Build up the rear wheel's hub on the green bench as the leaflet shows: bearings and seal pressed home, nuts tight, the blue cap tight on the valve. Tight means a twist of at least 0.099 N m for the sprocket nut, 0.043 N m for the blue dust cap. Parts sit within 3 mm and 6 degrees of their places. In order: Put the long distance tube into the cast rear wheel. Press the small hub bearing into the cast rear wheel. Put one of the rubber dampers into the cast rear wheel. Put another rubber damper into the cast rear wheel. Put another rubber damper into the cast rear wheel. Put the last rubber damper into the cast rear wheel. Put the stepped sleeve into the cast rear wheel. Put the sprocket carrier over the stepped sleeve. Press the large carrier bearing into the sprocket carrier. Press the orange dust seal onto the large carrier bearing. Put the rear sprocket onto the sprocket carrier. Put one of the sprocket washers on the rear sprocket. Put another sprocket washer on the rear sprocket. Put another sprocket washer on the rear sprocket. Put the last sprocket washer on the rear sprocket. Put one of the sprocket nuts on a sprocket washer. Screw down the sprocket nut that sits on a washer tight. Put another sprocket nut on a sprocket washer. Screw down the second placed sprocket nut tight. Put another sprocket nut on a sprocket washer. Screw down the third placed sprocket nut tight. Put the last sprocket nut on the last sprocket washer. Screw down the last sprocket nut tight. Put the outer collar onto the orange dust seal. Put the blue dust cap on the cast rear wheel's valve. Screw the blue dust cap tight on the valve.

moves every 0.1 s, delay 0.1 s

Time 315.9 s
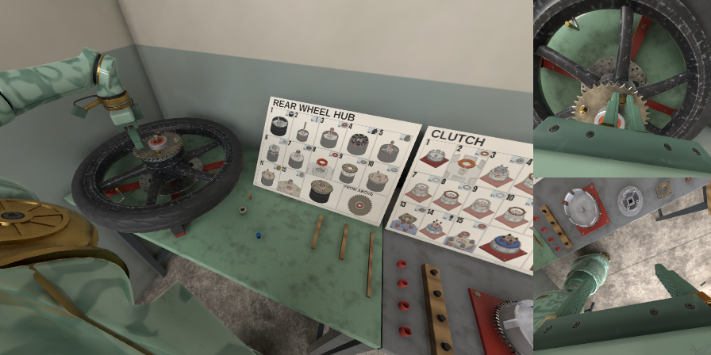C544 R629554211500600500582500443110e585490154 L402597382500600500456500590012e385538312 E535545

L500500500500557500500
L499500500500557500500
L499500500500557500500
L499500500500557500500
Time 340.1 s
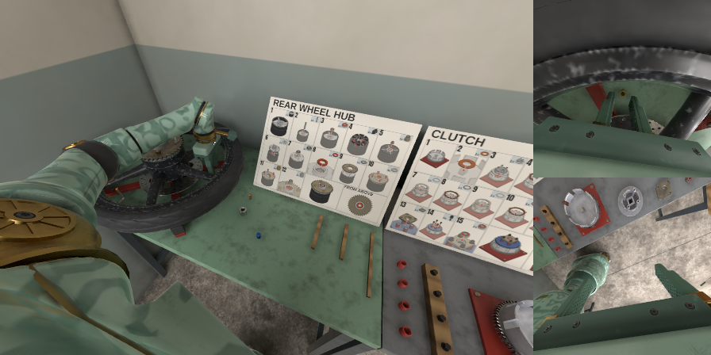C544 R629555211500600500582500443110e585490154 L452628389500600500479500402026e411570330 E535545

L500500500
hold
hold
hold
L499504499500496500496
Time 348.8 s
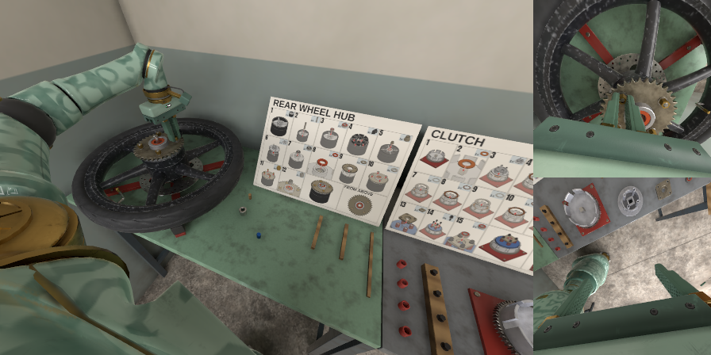C544 R629555211500600500582500443110e585490154 L426596392500600500444500417012e397547325 E535545

hold
hold
L500501500500500500510
L500501500500500500507
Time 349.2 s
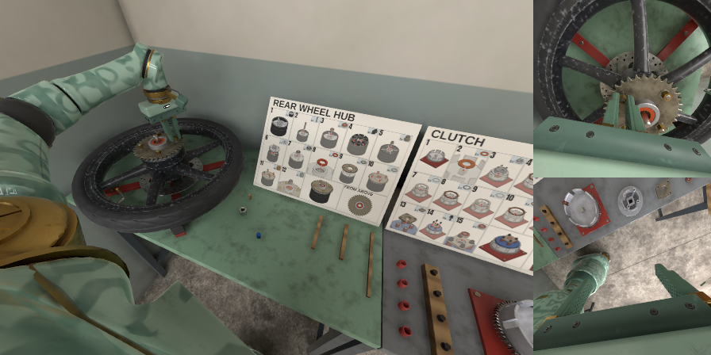C544 R629555212500600500582500443110e585490154 L426596392500600500435500424012e397547325 E535545

hold
hold
L501499499500486500500
L501499499500463500500
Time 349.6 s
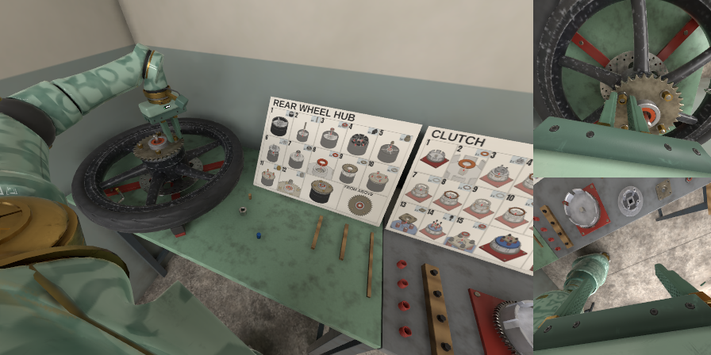C544 R629555211500600500582500443110e585490154 L426597392500600500438500422019e397547325 E535545

L500499499500447500500
L499500500500442500500
L500500500501441500500
L500500499501442500500
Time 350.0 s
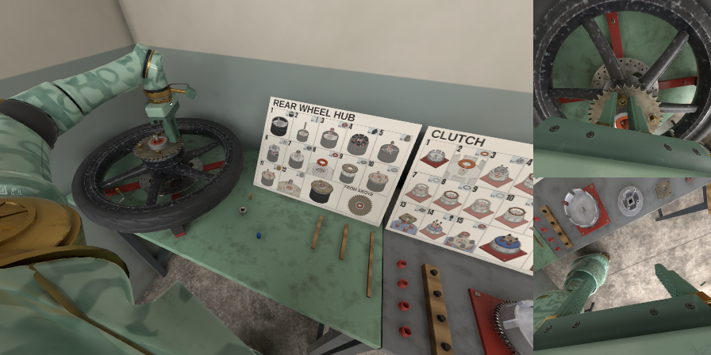C544 R629555211500600500582500443110e585490154 L427597392500600500511500401019e398548325 E535545

L500499499500441500500
L500499500500441500500
L500500500501442500500
L499500500501441500500
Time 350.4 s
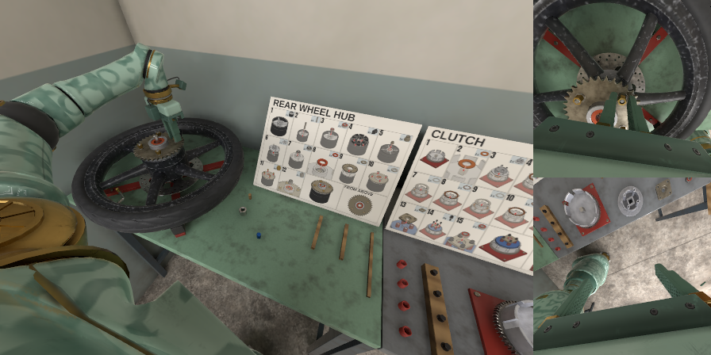C544 R629555211500600500582500443110e585490154 L427597392500600500585500447019e398549325 E535545

L499499500500442500500
L500499500500442500500
L500500499500441500500
L500500499500442501500
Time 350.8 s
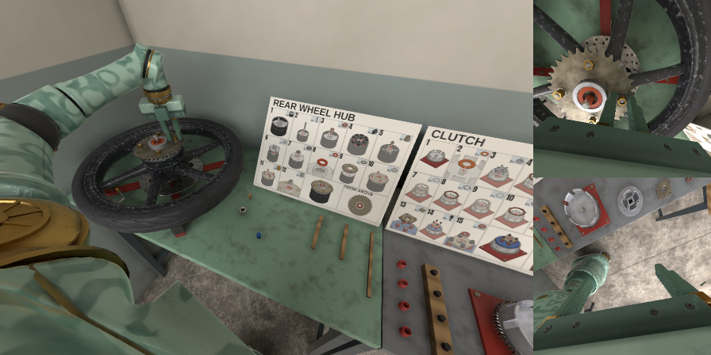C544 R629555211500600500582500443110e585490154 L427597392500600500594500534019e398550325 E535545

L500499500500442501500
L500500500501441500500
L500500499501442500500
L500500499500441500500e500499500
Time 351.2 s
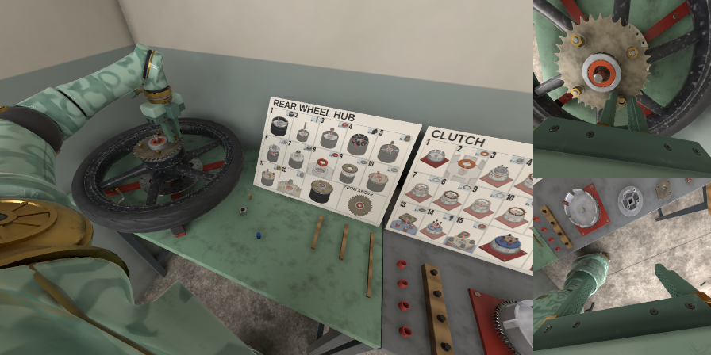C544 R629555211500600500582500443110e585490154 L426597392500600500533500594019e398551325 E535545

L500500500500441500500
L500499500500442500500
L500500499500442500500
L500500500501441500500
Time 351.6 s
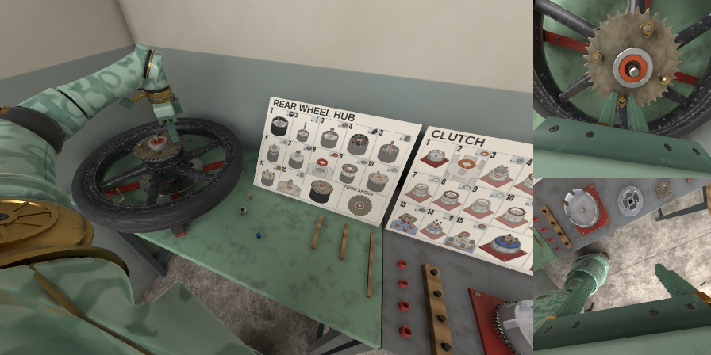C544 R629555211500600500582500443110e585490154 L427597391500600500447500585019e398551326 E535545

L500499500501445500500
L500499499500453500500
L500500499500468500488
L500500500500486500500
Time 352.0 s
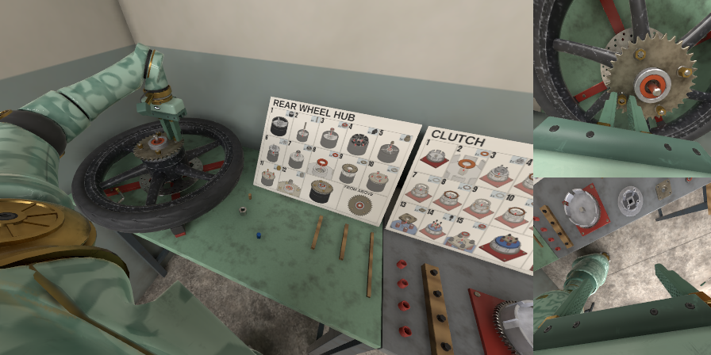C544 R629555211500600500582500443110e585490154 L427597391500600500403500524019e398553326 E535545

hold
L500499500500500500500
hold
hold
L500499500500525500500
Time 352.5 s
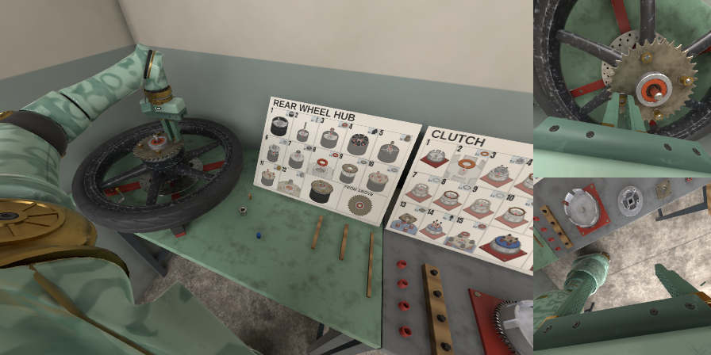C544 R629555211500600500582500443110e585490154 L427597391500600500402500518012e399553326 E535545

L500499500500549500500
L500499500500556500500
L500499500500557500500
L500499500499557500500
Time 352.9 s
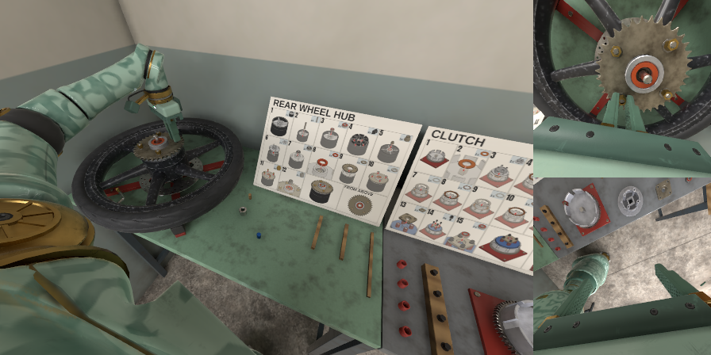C544 R629555211500600500582500443110e586490154 L427597391500600500435500576012e398552326 E535545

L500499500499557500500
L500499500500557500500
L500500500500556500500
L500500500499557500500
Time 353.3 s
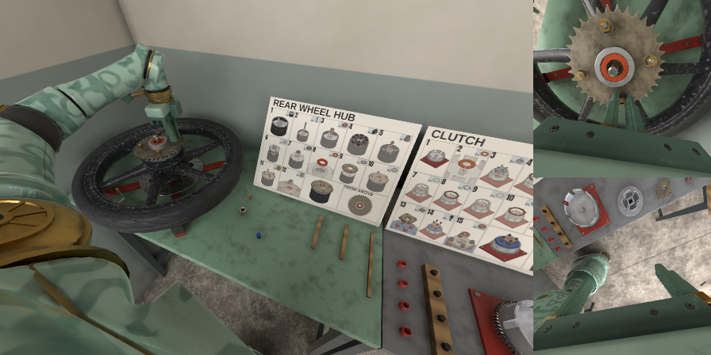C544 R629555211500600500582500443110e586490154 L427597391500600500517500599012e398550325 E535545

L500500500499557500500
L500500500500557500500
L500500500500557499500
L500500500499557500500
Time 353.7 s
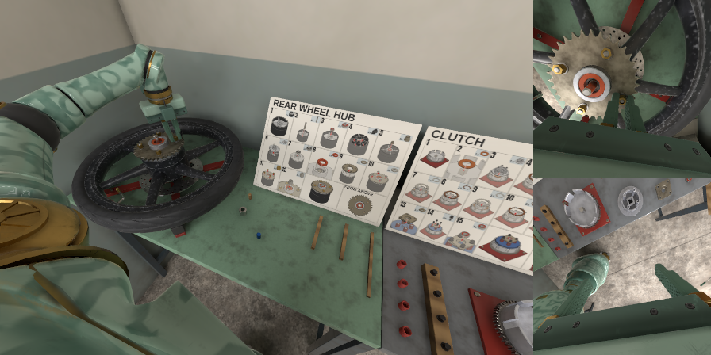C544 R629555211500600500582500443110e585490154 L427597392500600500587500550012e398549325 E535545

L500500500499556500500
L500500500499557500500
L500500500500557500500
L500500500500557500500
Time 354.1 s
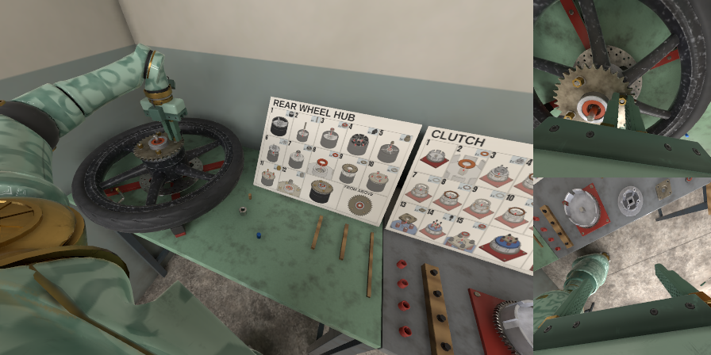C544 R629555211500600500582500443110e586490154 L427597392500600500594500466012e398549326 E535545

L500500500499557500500
L500500500499556500500
L500500500499556500500
L500500500499557499500
